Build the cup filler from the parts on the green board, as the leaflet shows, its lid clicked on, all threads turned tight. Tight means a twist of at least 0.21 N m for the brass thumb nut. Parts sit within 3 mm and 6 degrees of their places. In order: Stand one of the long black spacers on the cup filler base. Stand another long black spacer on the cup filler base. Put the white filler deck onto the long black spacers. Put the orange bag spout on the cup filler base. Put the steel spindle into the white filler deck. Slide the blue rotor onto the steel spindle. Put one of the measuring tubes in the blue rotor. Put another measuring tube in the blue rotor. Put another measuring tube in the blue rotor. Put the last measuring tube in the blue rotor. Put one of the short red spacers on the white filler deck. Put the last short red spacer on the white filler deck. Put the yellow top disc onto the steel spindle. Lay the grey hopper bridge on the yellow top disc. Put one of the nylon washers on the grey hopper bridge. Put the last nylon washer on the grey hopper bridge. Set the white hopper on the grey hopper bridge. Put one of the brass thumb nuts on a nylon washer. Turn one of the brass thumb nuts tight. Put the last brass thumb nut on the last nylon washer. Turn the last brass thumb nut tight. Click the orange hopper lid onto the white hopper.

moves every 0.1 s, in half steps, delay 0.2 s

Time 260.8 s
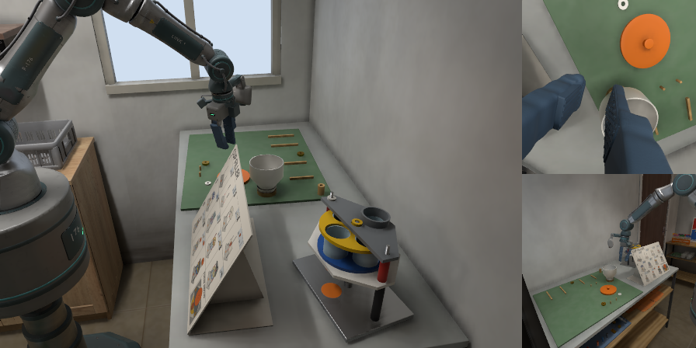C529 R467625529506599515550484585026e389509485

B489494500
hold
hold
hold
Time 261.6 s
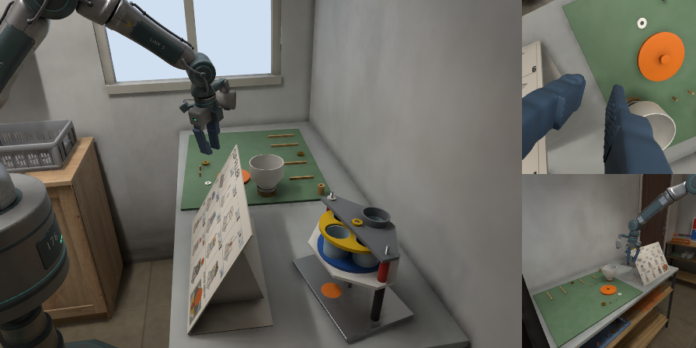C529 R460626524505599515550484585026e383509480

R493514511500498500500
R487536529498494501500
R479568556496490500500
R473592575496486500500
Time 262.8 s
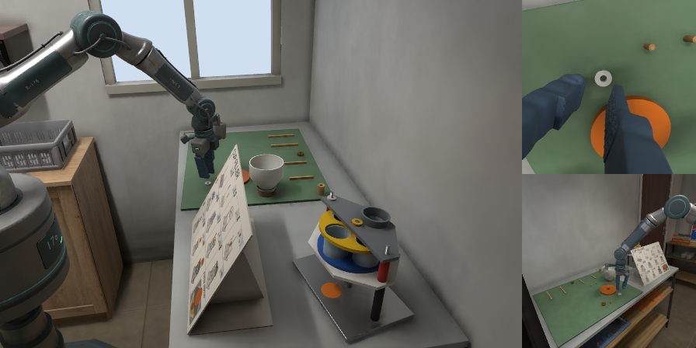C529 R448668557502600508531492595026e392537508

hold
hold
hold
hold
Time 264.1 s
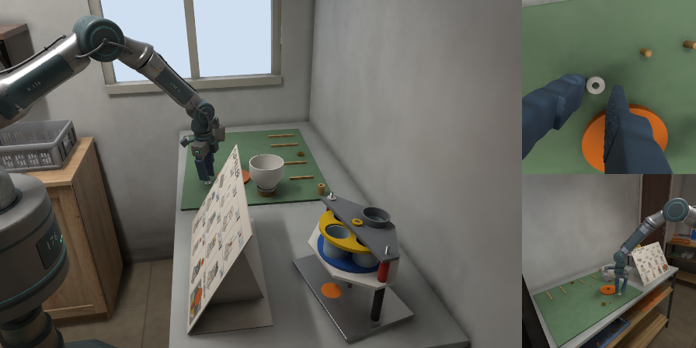C529 R448671558502600508531492595026e393540509

R497516497
hold
R498496492
R495496485500504500500
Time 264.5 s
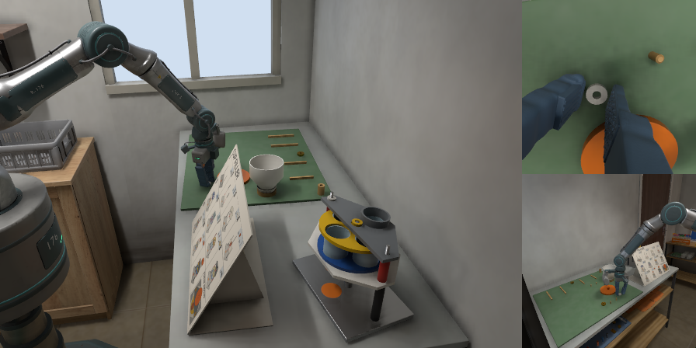C529 R448675558502600508531492595026e394543510

R493496479500508500500
R491496473500510500500
R484498461500512500500
R480498452500512500500
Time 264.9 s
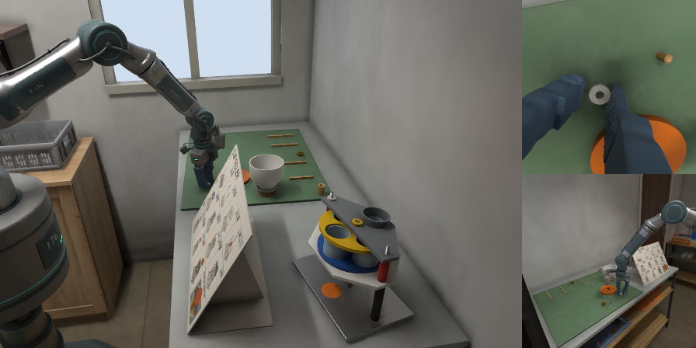C529 R447675554502600508535492593026e394540509

R477496447
R474496444500500500500
R473498444500494500500
R475498448500488500500
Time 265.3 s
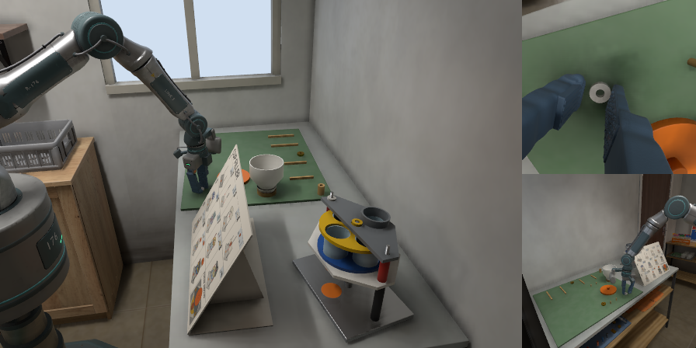C529 R442675544503600508540491591026e393535504

R479496450500482500500
R481496451498478501500
R483498457498472501500
R486498460500470500500
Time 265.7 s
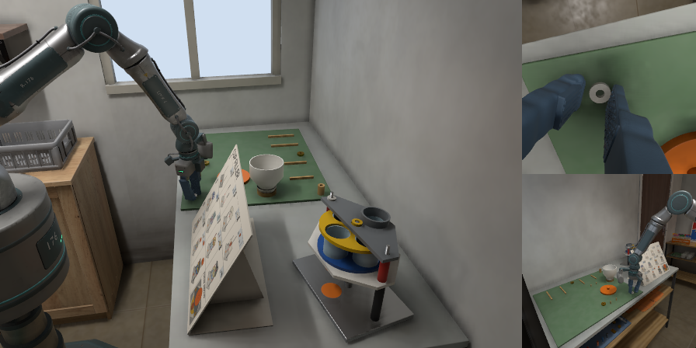C529 R438675533502600508529491595026e393530499

R490498465500470500500
R493496471500470500500
R493498477500472500500
R495498480500476500500
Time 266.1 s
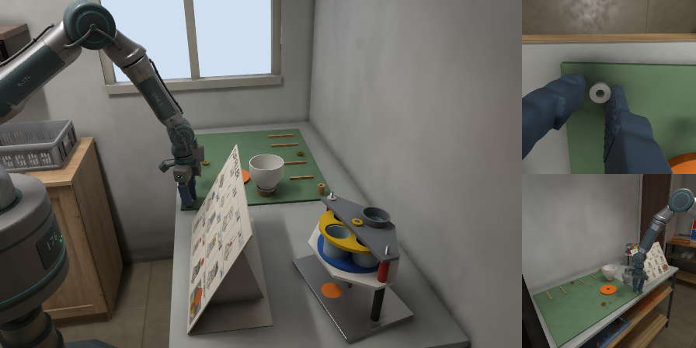C529 R436675526500600509507491599026e394528496

R498498484498482500500
R498496488500486500500
R499496490500490500500
R499498492500494500500
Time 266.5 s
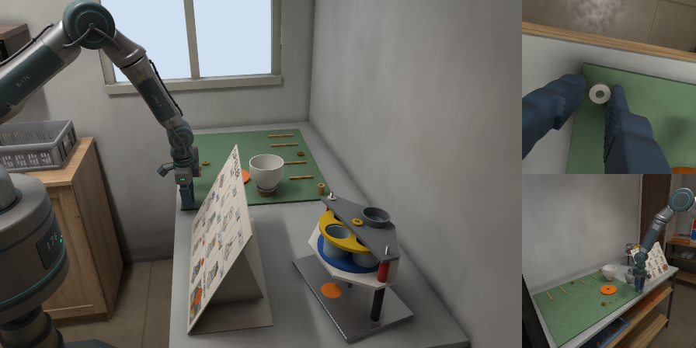C529 R435675523499600509492491599026e395528494

hold
hold
hold
R497496494504498500500
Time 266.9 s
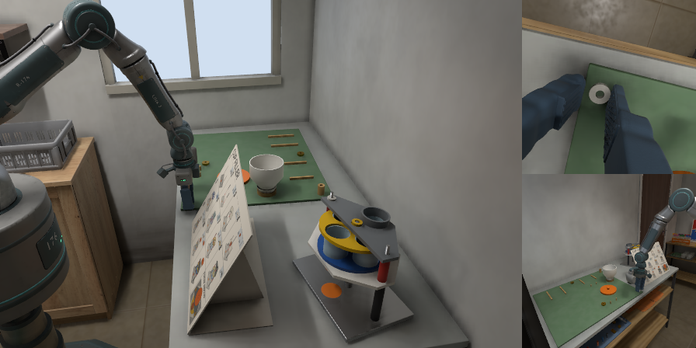C529 R435675522499600509489491599026e395528493

R497496492508496501500
R497496490516496502500
R497498492522498505500
R499498492528500504500
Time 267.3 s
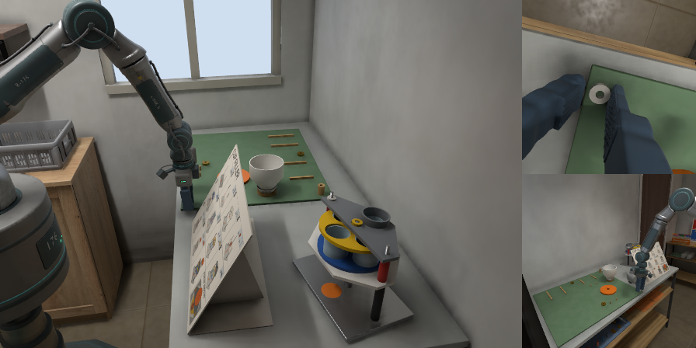C529 R435675522498599514487486598026e396527491

R499500494530500504500
R499500494526500503500
R499500496522500503500
R498500500514500502500
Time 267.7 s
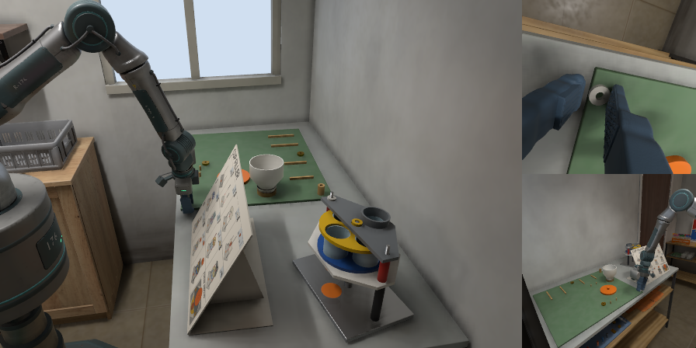C529 R435675520495594533488467594026e400528483

hold
hold
R498498500
R498498500500500498488
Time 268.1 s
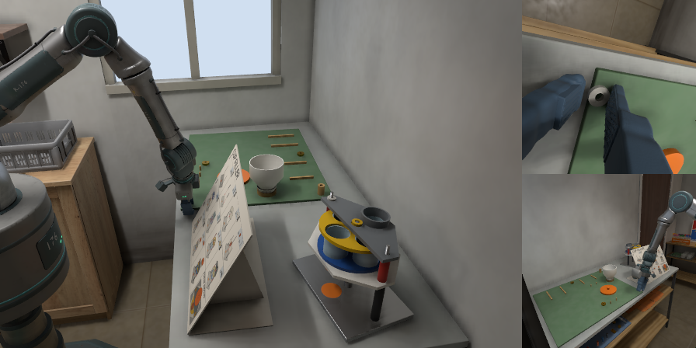C529 R435676521494592539489461591026e402529481

hold
R498498498500500500500
hold
hold
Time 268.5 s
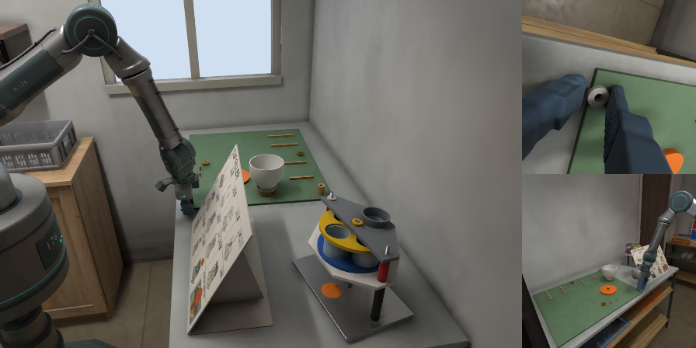C529 R435676521495592539489461591019e402529481

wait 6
R498500500
hold
hold
R498462500
R499422496
R508390485500506500500
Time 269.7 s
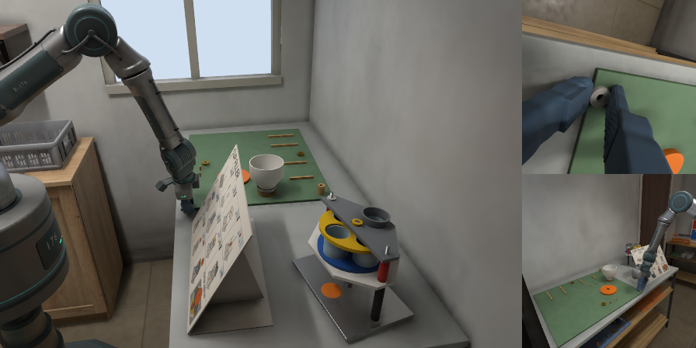C529 R435674521494592539489461591019e401527481

R520384472500512500500
R537386458500518500500
R549394448500522502500
R557402439500526502500
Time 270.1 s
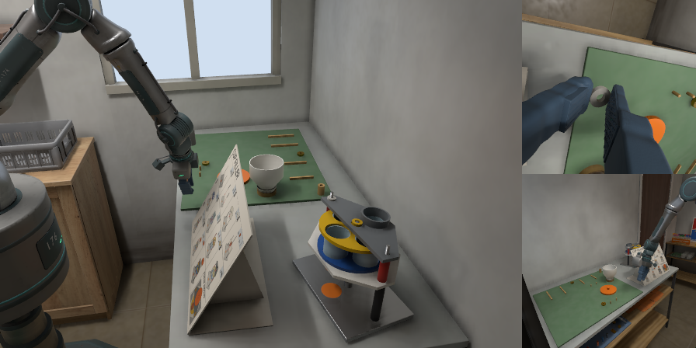C529 R440650516498592539496461592019e389512474

R560408434500530500500
R563410431500532500500
R563412431500532500500
R566414430500532500500
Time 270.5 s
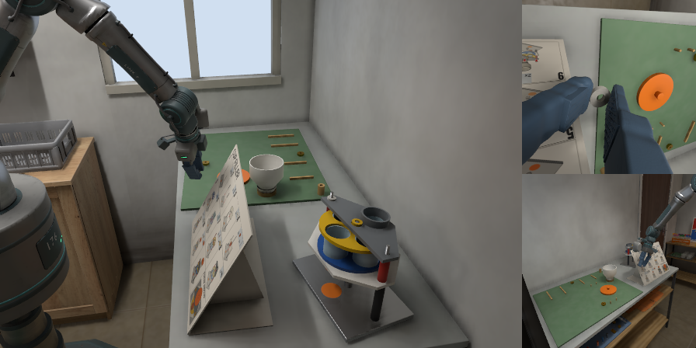C529 R453631502506592539516461591019e382504464

R564416430500532498500
R563416430498532499500
R560422434499530498500
R544440451500522500500
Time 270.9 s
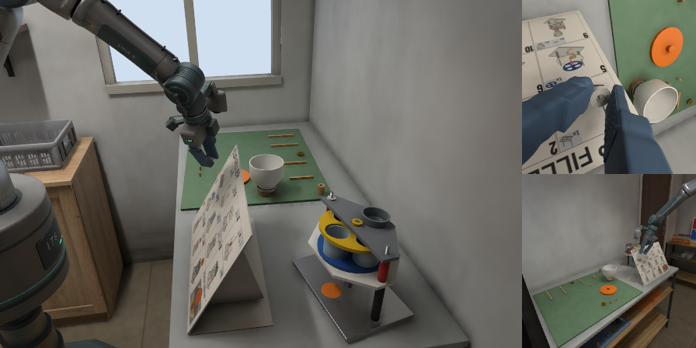C529 R467613487515592536536461584019e378500457

R527462469500514500500
R513480486499508498500
hold
hold
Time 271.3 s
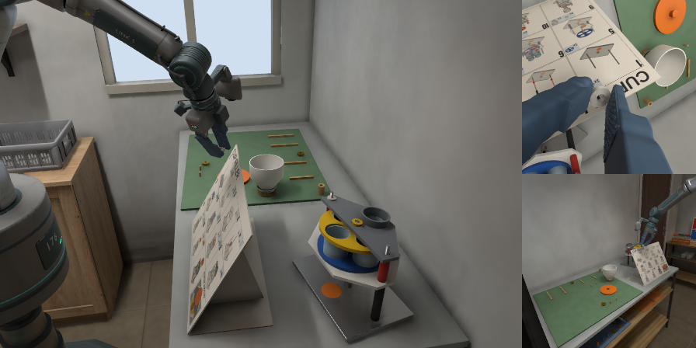C529 R474604480519592534546461579019e377500454

hold
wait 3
R497498502
hold
hold
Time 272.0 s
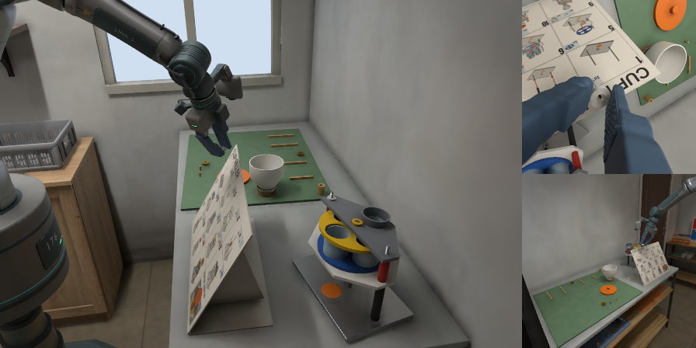C529 R474604480519592534546461579019e377500454

R498496501
hold
B502498500
B509492500
B519484500
B529475500
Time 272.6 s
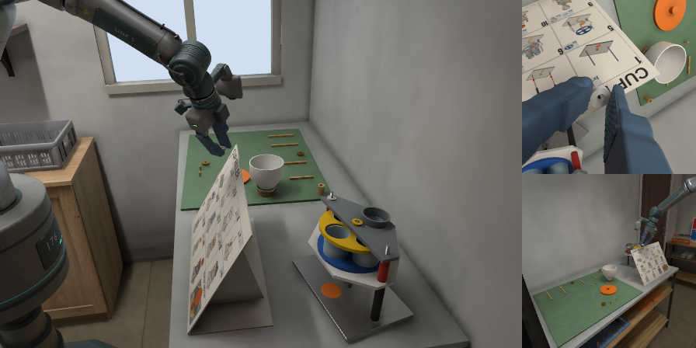C529 R474604480520592534546461579019e379500453

B537468500
R500498496501500502500 B543462500
B547459500
B549457500
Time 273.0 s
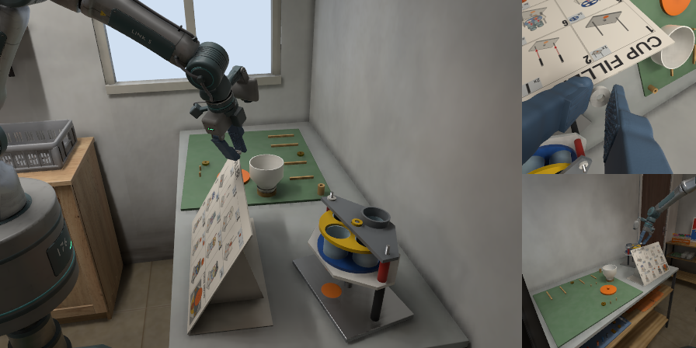C529 R490604471519592534546461579019e396500443

B549458500
B546461500
B541465500
B534471500
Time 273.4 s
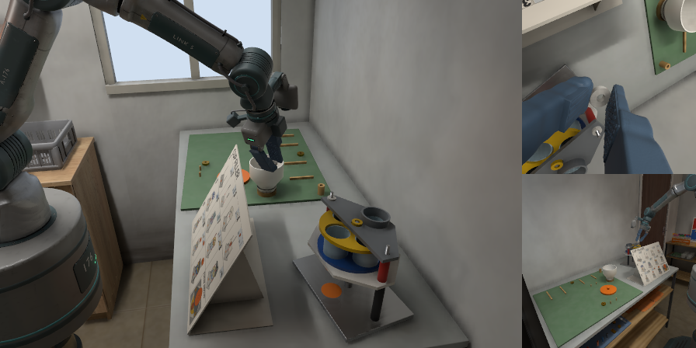C529 R513604457519592535547461579019e418500429

R494496501 B525478500
B515486500
R495496503499500498500
hold
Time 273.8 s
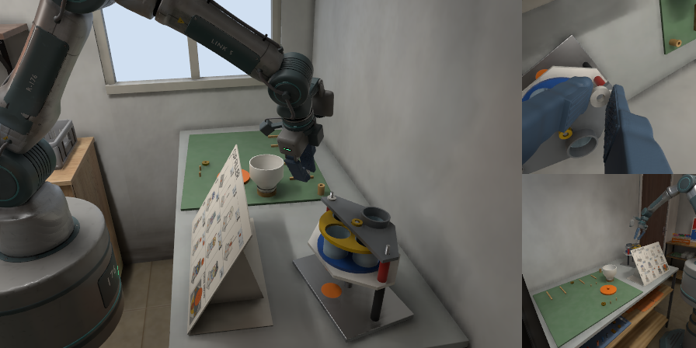C529 R527604447518592535547461579019e430499421

hold
hold
R502500499
hold
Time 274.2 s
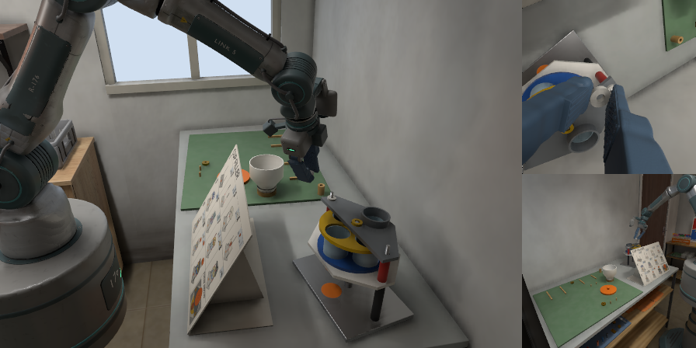C529 R527604447519592534546461580019e431500421

hold
R512500484500508500500
R530502464500516500500
R557506435500528500500
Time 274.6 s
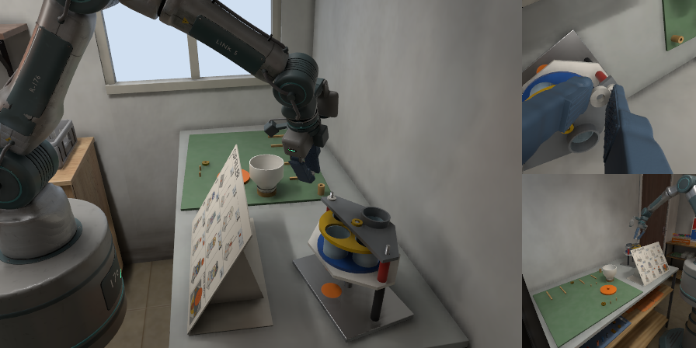C529 R528604447519592534547461579019e431500421

R577508414500538500500
R588510400499544498500
R591512398499546498500
R590516398499548499500
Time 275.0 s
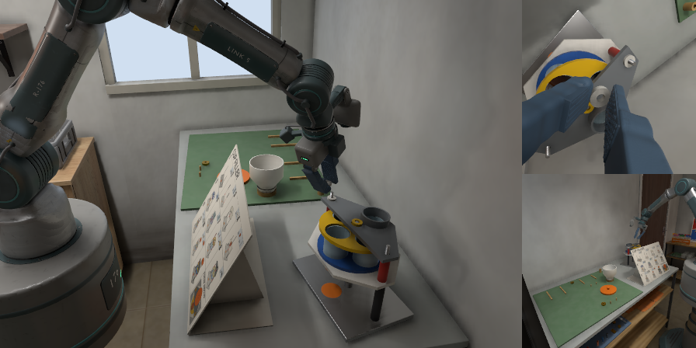C529 R541606432525592529564461567019e440506416

R588524401498546496500
R572542418498538496500
R551558440499528497500
R526548471499516497500
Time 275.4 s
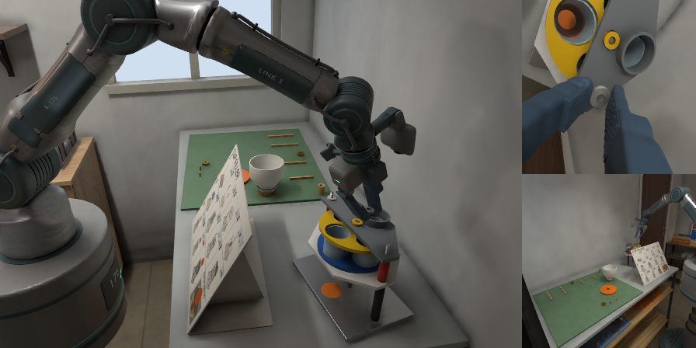C529 R560611411534592519582461543019e451518409

R506528492
hold
hold
R499498502
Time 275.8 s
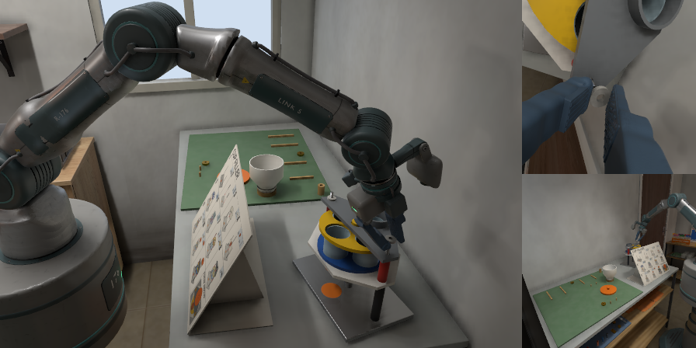C529 R566620405536592516585461535019e455522408

hold
hold
hold
hold
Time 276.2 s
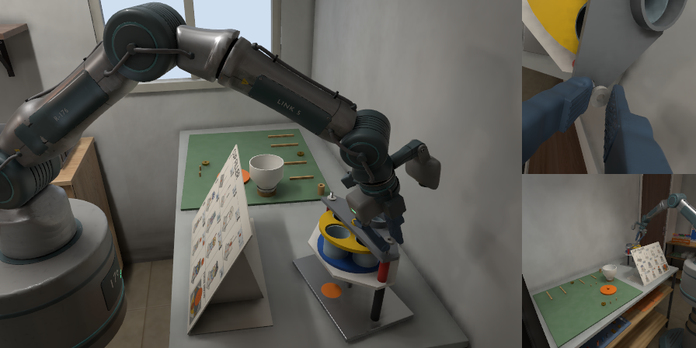C529 R566620405536592516585461535019e455522407

R497494503
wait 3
R497500501
R497504501
R496506500
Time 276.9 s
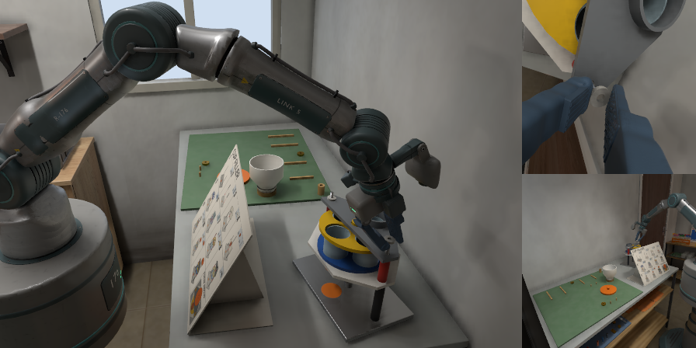C529 R566620406536592516585461535019e455522408

R496506500
R497504501
R497504501
R497506503
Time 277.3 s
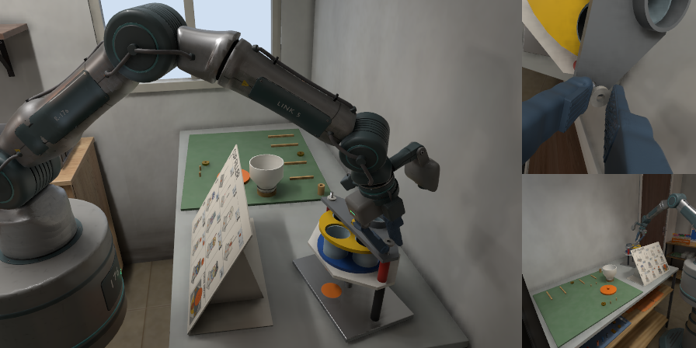C529 R565622405536592516585461535019e455523407

R497506503
R497506503
R497504501
R497506501
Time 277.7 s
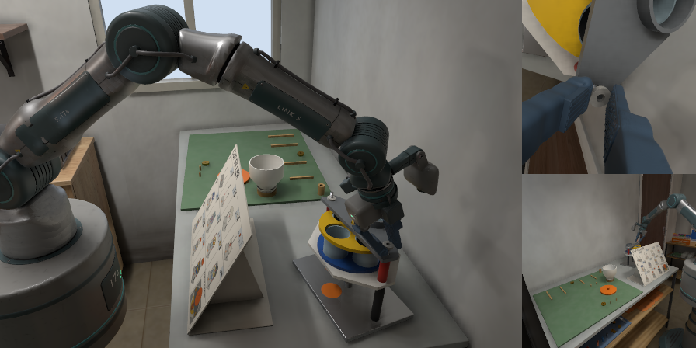C529 R565624406536592516585461535019e456523407

R497506501
R497504501
hold
hold
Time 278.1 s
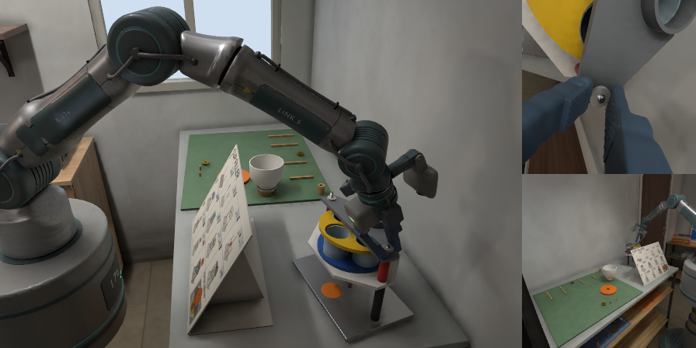C529 R565625405536592516585461535019e456524407

hold
R497498503498500499510
R497498503498500499507
hold
R497496501
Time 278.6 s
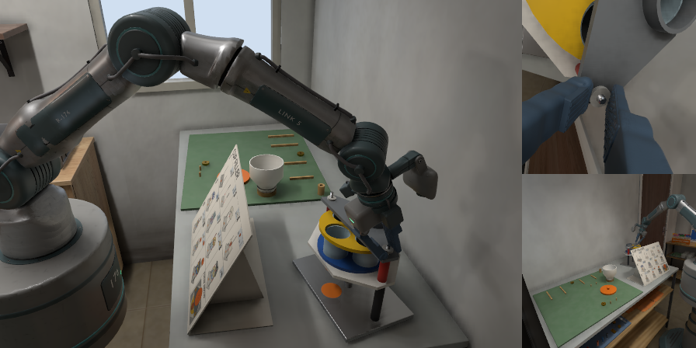C529 R565626405536592515585461535019e456524408

hold
hold
hold
R501498503
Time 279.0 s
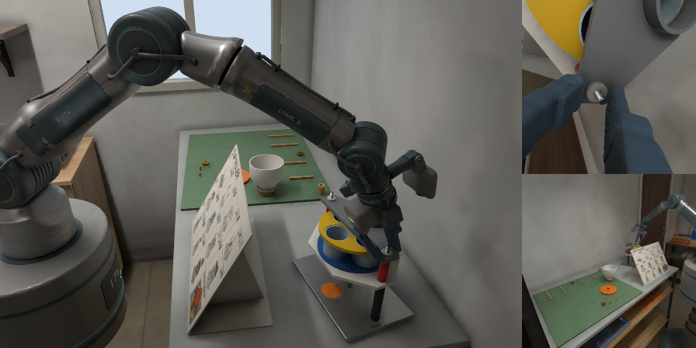C529 R565626405536592515585461535026e456524408

hold
hold
R498496504500500500500
hold
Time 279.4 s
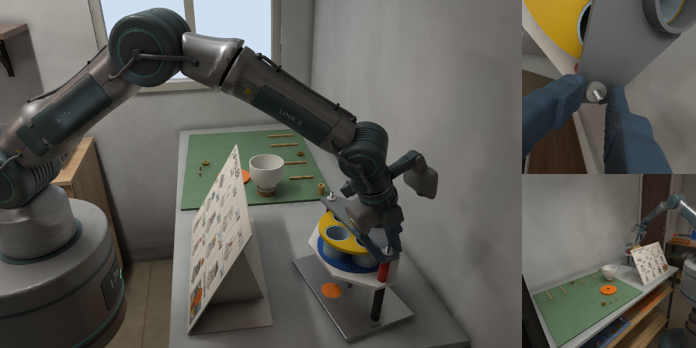C529 R566626406536592515585461535026e457524408

hold
hold
R497466501
R493434506500500500500
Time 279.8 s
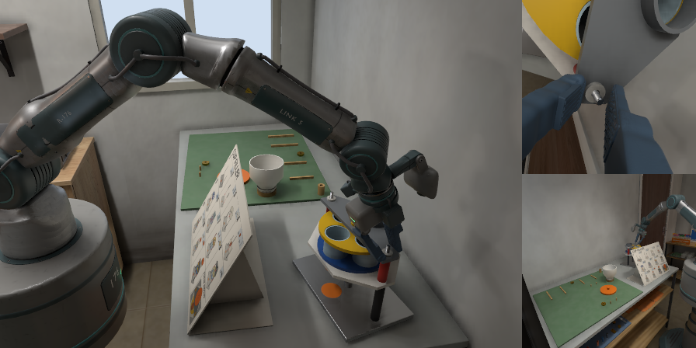C529 R566626406536592515585461535026e457525408

R478420532499500502500
R460434564498500506500
R443464595496500509500
R432490612496500509500
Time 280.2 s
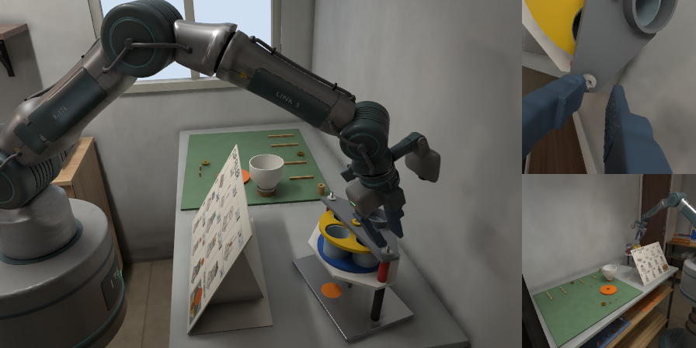C529 R563614410535592515585462535026e451517411

R428508620496500509500
R427512617496500509500
R428514617495498511500
R428514617497498512500
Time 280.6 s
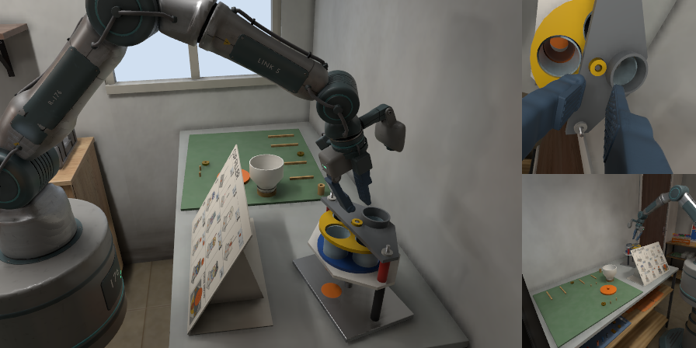C529 R550612433529595512588469536026e443509423

R428514620497500512500
R427514617497500512500
R427512617496500509500
R427512617496500509500
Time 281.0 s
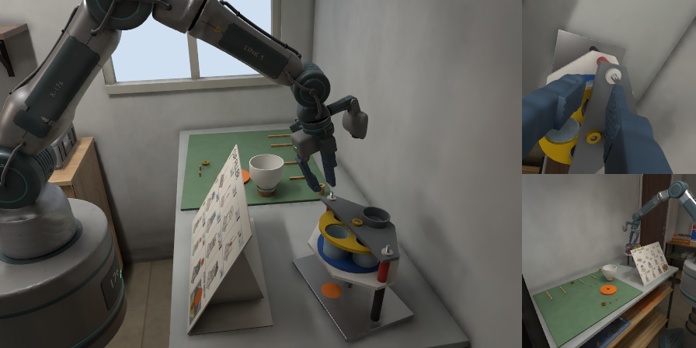C529 R535616458522597509590477537026e438507435

R427512617498500510500
R428514615497500512500
R428514615497498512500
R428514615498498510500
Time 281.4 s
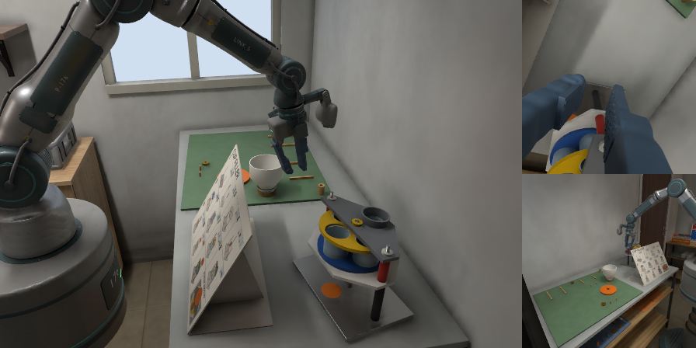C529 R520619483515599506591484537026e434507447

R430512616498500510500
R429514616498500510500
R428518615498500510500
R429528611498500510500
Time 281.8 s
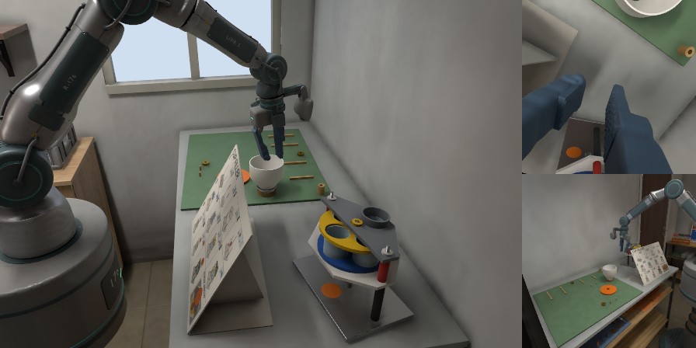C529 R505622508508600502592492538026e432511460

R436546601498500510500
R447564586499500508500
R465564553
R484550524
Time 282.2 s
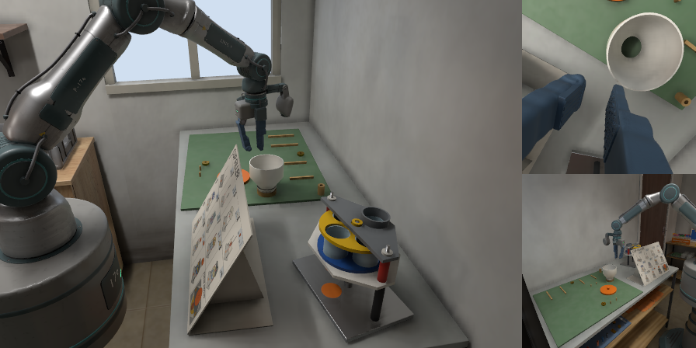C529 R491631531501600499592500538026e431520474

R495526502502500501500
hold
hold
hold
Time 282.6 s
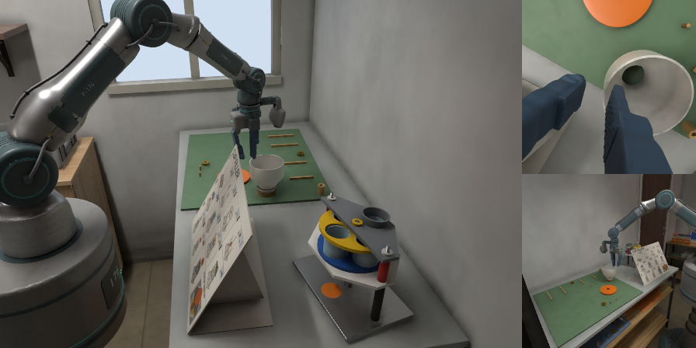C529 R488640536499600499592501538026e432524478

hold
hold
R500498494
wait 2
R499496497
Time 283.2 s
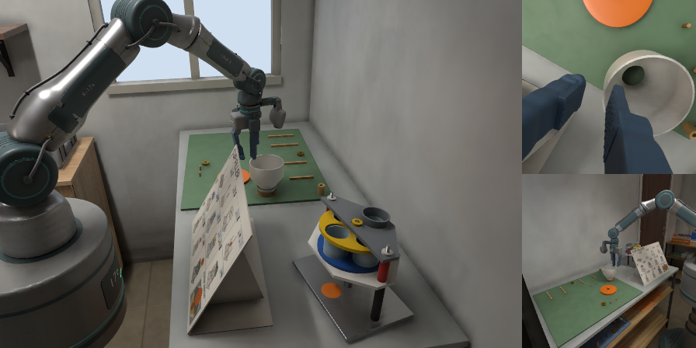C529 R488640536499600500592501538026e432524477

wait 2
R501506498
R503522497
R503544497
R501562498
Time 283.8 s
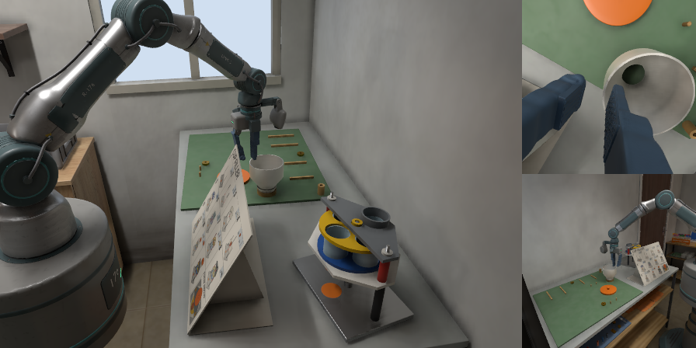C529 R489641536499600500592501538026e433526478

R496560498
R493540497
R493518495
hold
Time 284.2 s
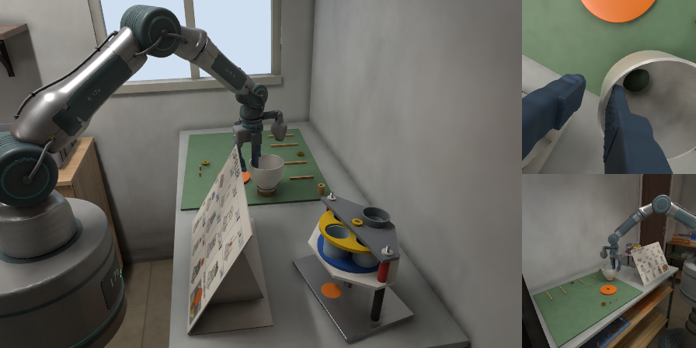C529 R489654536499600499592501538026e436531481

hold
R499496497500500500474
hold
hold
